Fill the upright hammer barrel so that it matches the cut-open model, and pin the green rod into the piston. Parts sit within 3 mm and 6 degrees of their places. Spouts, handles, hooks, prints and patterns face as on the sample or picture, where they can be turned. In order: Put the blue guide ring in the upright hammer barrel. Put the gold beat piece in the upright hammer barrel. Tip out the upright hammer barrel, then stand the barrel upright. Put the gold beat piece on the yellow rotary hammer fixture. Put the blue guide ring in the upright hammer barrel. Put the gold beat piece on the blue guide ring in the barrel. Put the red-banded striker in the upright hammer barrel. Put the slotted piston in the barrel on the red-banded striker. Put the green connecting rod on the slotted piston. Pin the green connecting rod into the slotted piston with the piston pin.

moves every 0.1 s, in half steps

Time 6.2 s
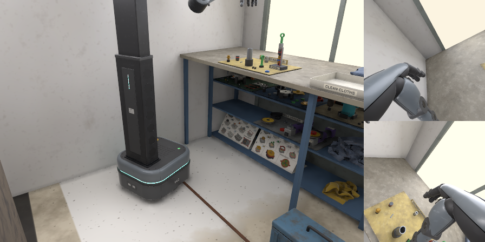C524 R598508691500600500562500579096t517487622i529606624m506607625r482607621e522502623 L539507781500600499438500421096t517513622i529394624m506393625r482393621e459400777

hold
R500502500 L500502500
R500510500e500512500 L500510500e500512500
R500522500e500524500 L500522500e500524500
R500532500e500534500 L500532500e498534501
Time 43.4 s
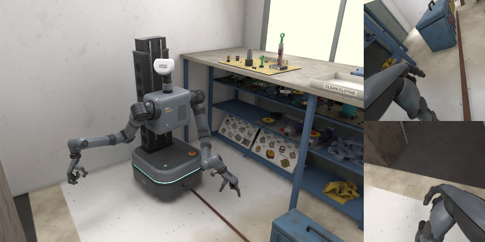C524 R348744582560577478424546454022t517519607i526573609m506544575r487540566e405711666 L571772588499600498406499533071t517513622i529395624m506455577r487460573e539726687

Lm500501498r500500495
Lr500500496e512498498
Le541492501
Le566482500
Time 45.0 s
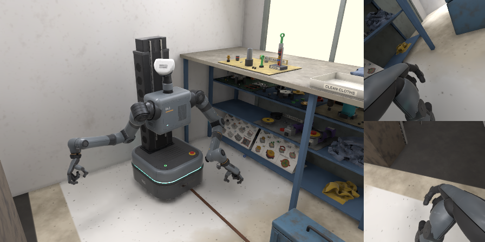C524 R349744582560577478424546454022t517519607i526573609m506544575r487540566e405711666 L582779623499600498401499514029t517485610i527421611m506456575r487460567e565714715

L533520601502484499500t500500499i500502499m500499500r500499500e498478572
L533518601500482500500t500497498i500503499m500499500r500500499e495474571
L530518600500482500500t500502497i500497501m500500501r500500501e495470569
L528518601501484497500t500500497e501464562
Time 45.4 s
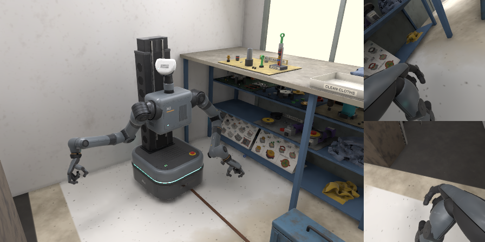C524 R349744582560577478424546454022t517519607i526573609m506544575r487540566e405711666 L589783646499600498400499501027t517484609i527425609m506456575r487460566e564708732

L527516601501484497500i500499500e515450554
L523516603502482499500e511448551
L519520604500482500500e497456553
R500500500 L515520606500482500500e490460551
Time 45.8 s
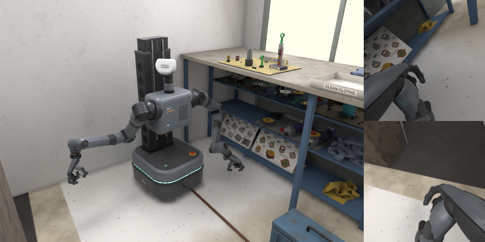C524 R348744582560577478424546454022t517519607i526573609m506544575r487540566e404711665 L594786666500600498401499489027t517484607i527424609m506456575r487459567e565697745

L511518605502482499500e488460546
L509518606502482499500
L507520607500482500500
L505520606500482500500
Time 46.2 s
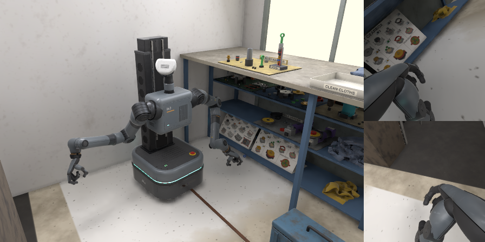C524 R348744582560577478424546454022t517519607i526573609m506544575r487540566e404711665 L596790689500600499403499475027t517484607i527424609m506456575r487459567e562687755

R500502500 L505520606502482499500e489462528
L505520606502482499500
L505520606500482500500
L505518606500482500500
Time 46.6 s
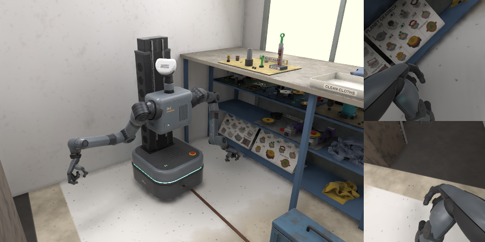C524 R348744582560577478424546454022t517519607i526573609m506544575r487540566e404711665 L597794715500600499408500460027t517484607i527424609m506456575r487459567e559679761

L505518606500482500500e491472516
L506518603500482500500
L504518599502484499500
L503516589502484499500
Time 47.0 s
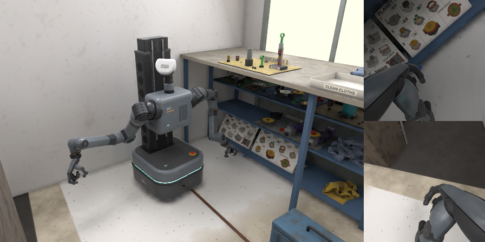C524 R348744582560577478424546454022t517519607i526573609m506544575r487540566e404711665 L598798738500600500414500449027t517484607i527424609m506456575r487459567e556673765

R500502500 L502512570500488500500
L502510549500492500500
L502506523
hold
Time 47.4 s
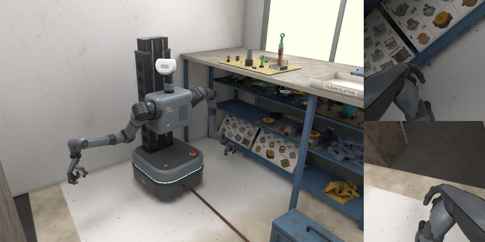C524 R348744582560577478424546454022t517519607i526573609m506544575r487540566e404711665 L598799746500600500417500444027t517484607i527424609m506456575r487459567e554672766

hold
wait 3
L497502499
hold
hold
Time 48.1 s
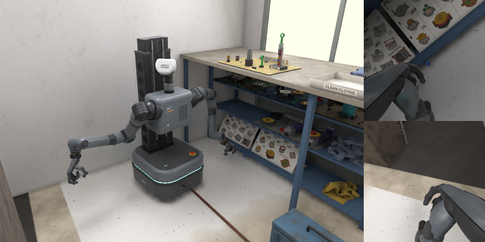C524 R348744582560577478424546454022t517519607i526573609m506544575r487540566e404711665 L598799746500600500417500445027t517484607i527424609m506456575r487459567e554672766

L500504500
Lt500500502i500498503
Lt500506509i501491511
Lt499516515i501480515
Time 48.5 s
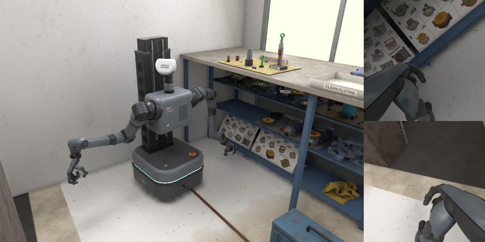C524 R348744582560577478424546454022t517519607i526573609m506544575r487540566e404711665 L598799746500600500417500445034t517487613i527417618m506456575r487459567e554673766

Lt500524512i502476510
Lt500523505i501485504
Li501492499
Lt500506499
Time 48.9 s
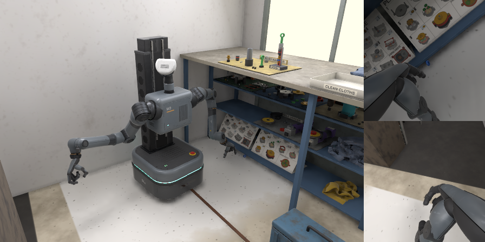C524 R348744582560577478424546454022t517519607i526573609m506544575r487540566e404711665 L598799746500600500417500445069t517512622i529397624m506456575r487459567e554673766

hold
Lt500499500i500502501
L502502499504506499500t500494502i499511502
L506502500507514497500t500489501i499516501
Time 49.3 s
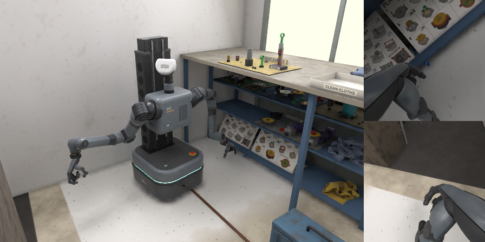C524 R348744582560577478424546454022t517519607i526573609m506544575r487540566e404711665 L598799746501600502415502447063t517510623i528403626m506456575r487459567e554673766

L513504499512520493500t500486501e510510492
L514506499516526492500t500487500i499509499
L514506499516530492500t500489500i499510500
L515506501516530492500t500488500i499512500
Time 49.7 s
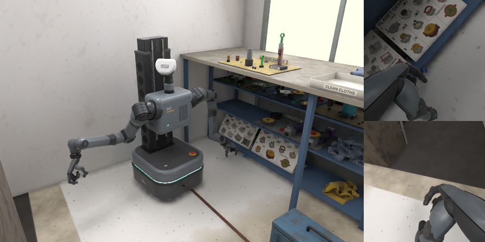C524 R348744582560577478424546454022t517519607i526573609m506544575r487540566e404711665 L602800746508599513407512467040t517493624i527418625m506456575r487459567e555675765

L515506501518530491500t500488500i499512500
L515506501518530491500t500490500i499512500
L515506501516530492500t500492500i500505500
L515506501516530492500t500493500i500505500
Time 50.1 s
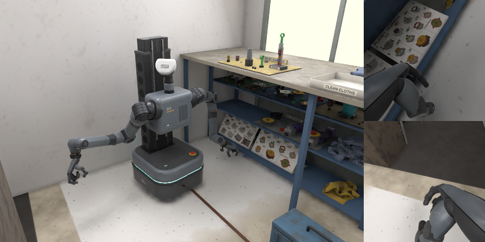C524 R348744582560577478424546454022t517519607i526573609m506544575r487540566e404711665 L605801747519595523403522491022t517481624i526429625m506456575r487459567e555678763

L515506501518530491500i500502500
L515506501519530493500t501492498i499514497m500500499r500500499
L515506501517530493500t500499500i500502500m500500501r500501500
L514506503516530492500t500496499i500504499m500501500
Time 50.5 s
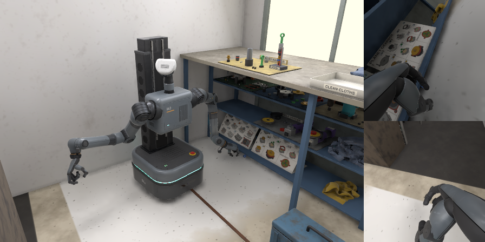C524 R348744582560577478424546454022t517519607i526573609m506544575r487540566e404711665 L609801747529591530405526514011t518475623i525438624m506456575r487460566e556681762

L515506501516530492500t501485497i499512496m500500498r500500498e511510489
L513508501516530492500t499499501i500497501m500499500r500499500e512512487
L516506502518530491500t499503501m500500501r500500501
L514506503518530491500m500500501
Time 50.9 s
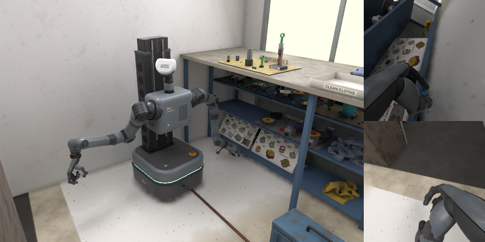C524 R348744582560577478424546454022t517519607i526573609m506544575r487540566e404711665 L613802748545583534414529542011t517473623i525435625m506456575r487460567e558683760

L516506502516530492500
L516506502517530493500
L514508503517530493500
L514506503516530492500
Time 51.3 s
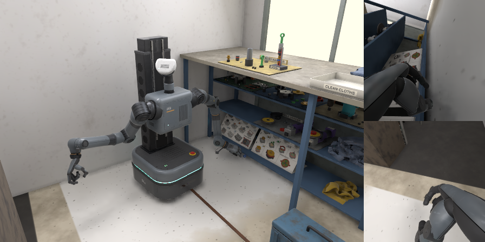C524 R348744582560577478424546454022t517519607i526573609m506544575r487540566e404711665 L617803748556576533426527562013t517474623i525433625m506456575r487460567e559686757

L512506504514526492500
L511506502511520496500
L507504502507512497500
hold
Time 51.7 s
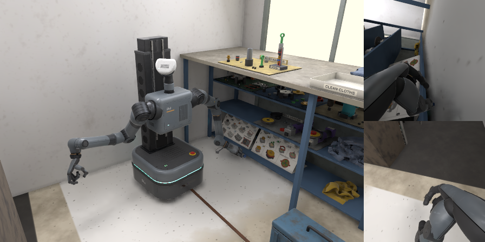C524 R348744582560577478424546454022t517519607i526573609m506544575r487540566e404711665 L619803748564571530439524575013t517474623i525433625m506456575r487460567e560688756

hold
L513508510498502501500
L527516520498504501500
L535518523500504500500
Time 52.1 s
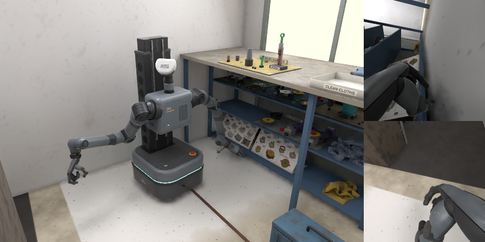C524 R348744582560577478424546454022t517519607i526573609m506544575r487540566e404711665 L623805751565571528440524576013t517474623i525433625m506456575r487460567e560690754

L535518523500504500500
L532516522500504500500
L528514517
L522512513
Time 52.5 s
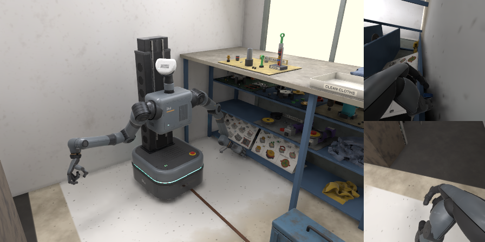C524 R348744582560577478424546454022t517519607i526573609m506544575r487540566e404711665 L630808756565571527442524578013t517474623i525433625m506456575r487460567e561696749

L516508509
hold
L503502503500500500500
hold
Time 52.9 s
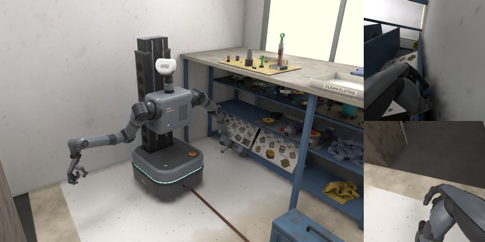C524 R348744582560577478424546454022t517519607i526573609m506544575r487540566e404711665 L631808757565571527442524578013t517474623i525433625m506456575r487460567e561699747

hold
Lt500497500i499504500
Lt500495500i499506500
Li499506499
Lt500496500i499506499
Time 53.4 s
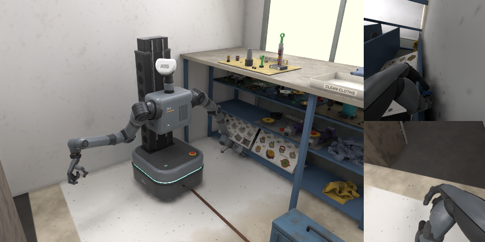C524 R348744582560577478424546454022t517519607i526573609m506544575r487540566e404711665 L631808756565571527442524578007t517471623i525439625m506456575r487460567e561699747

Lt500497500i499505500
Lt500497500
Lt500496500i499504500
Lt500496500i499506500
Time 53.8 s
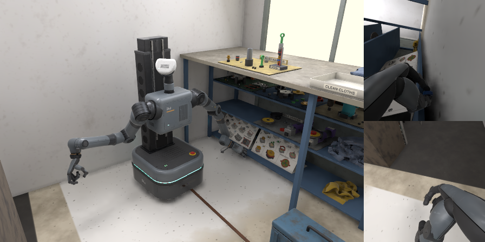C524 R348744582560577478424546454022t517519607i526573609m506544575r487540566e404711665 L631808756565571527442524578001t517467623i524443625m506456575r487460567e561699747

Lt500496500
Lt500496500i499505499
Lt501500500i500503499
Lt501495498i499507497m500500499r500500499
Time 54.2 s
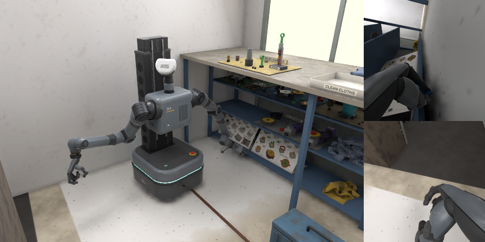C524 R348744582560577478424546454022t517519607i526573609m506544575r487540566e404711665 L631808756565571527442524578000t516465624i524448625m506456575r487460567e561699747

Lt501490497i499511496m500500497r500500497
Lt501486496i499512495
Lm500500497r500500497
Lt503488496i499511495m500500497r500500497
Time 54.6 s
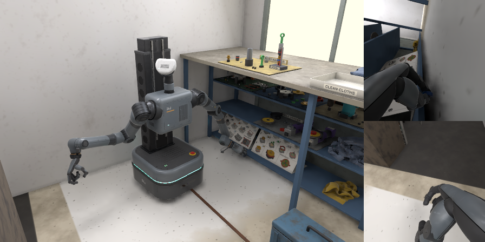C524 R348744582560577478424546454022t517519607i526573609m506544575r487540566e404711665 L631808756565571527442524578000t515462623i524451624m506456572r487460564e561699747

Lm500500497r500500497
Lm500500497r500500497
Lm500500497r500500497
L497502499
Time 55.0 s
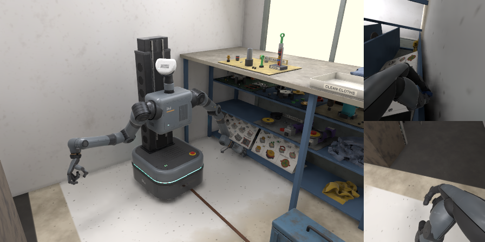C524 R348744582560577478424546454022t517519607i526573609m506544575r487540566e404711665 L631808756565571527442524578000t515462623i524451624m506456568r487460561e561699747

L486498491498500501500m500500497r500499497
L473490480498498505500
L464478467495496515500
L458468454490494523500t504488496i499510496m500499498r500499499
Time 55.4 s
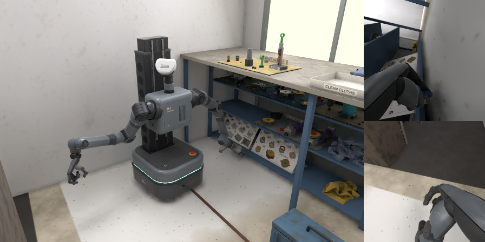C524 R349744582560577478424546454022t517519607i526573609m506544575r487540566e404711665 L627807753562573527440523577000t515462623i524451624m506456565r487459557e562690752

L458466452489492526500
L462470457490494523500
L476484473493498516500
hold
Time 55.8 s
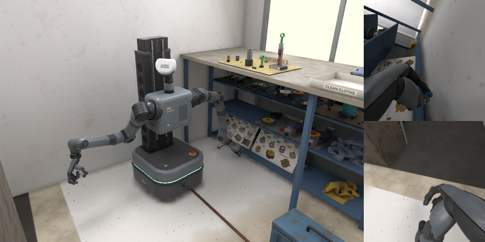C524 R348744582560577478424546454022t517519607i526573609m506544575r487540566e404711665 L618799743547585523433517572000t515462623i524451624m506455563r487458557e567676756

hold
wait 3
L501502502
hold
L501502502
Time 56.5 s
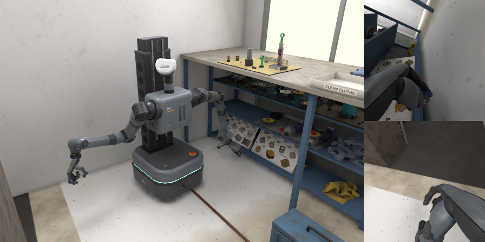C524 R349744582560577478424546454022t517519607i526573609m506544575r487540566e404711665 L618800743546586523433517572000t515462623i524451624m506455563r487458557e567676756

hold
hold
L496496474499500503500
L493490443498500505500
L490486418496502506500t505488496i499511495r500499500
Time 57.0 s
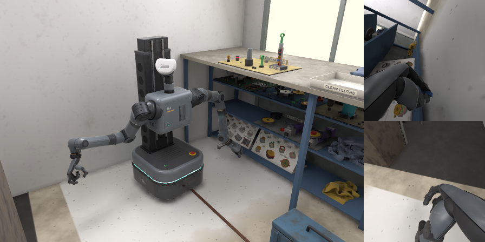C524 R349744582560577478424546454022t517519607i526573609m506544575r487540566e404711665 L617798737545587522433516572000t515462623i524451624m506455563r487458557e568675756

L486484404497502508500
L486482398495502510500
L485482396495502510500e518492486
L485480396495502508500
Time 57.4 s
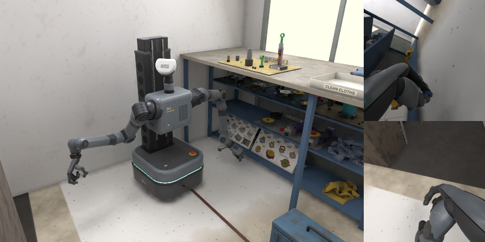C524 R349744582560577478424546454022t517519607i526573609m506544575r487540566e404711665 L614794715539590519433514573000t516462623i524451624m506455563r486457557e571672754

L483482397495504508500
L485482396495504510500
L487482396495502510500
L486482398495502508500
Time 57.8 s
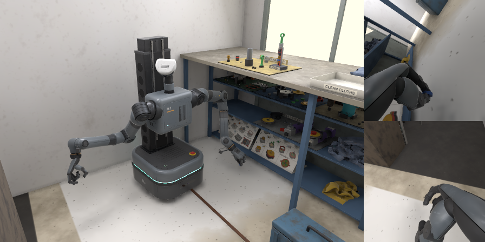C524 R349744582560577478424546454022t517519607i526573609m506544575r487540566e404711665 L611790694533593516433511574000t516462623i524451624m506455563r486457557e573673751

L484482399495502508500e518520474
L485480396495502510500
L485480396495502510500
L482480398495502508500
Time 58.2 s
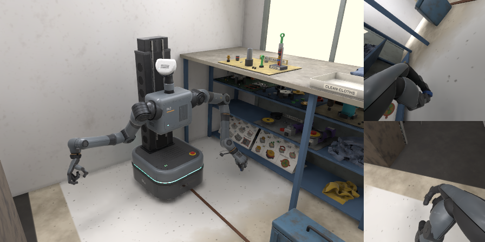C524 R349744582560577478424546454022t517519607i526573609m506544575r487540566e404711665 L607785668525596512434508575000t516462623i524451624m506455563r486457557e577678745

L480480398495502508500
L476480400497502508500
L474478401497502508500e518532448
L470476400496502506500
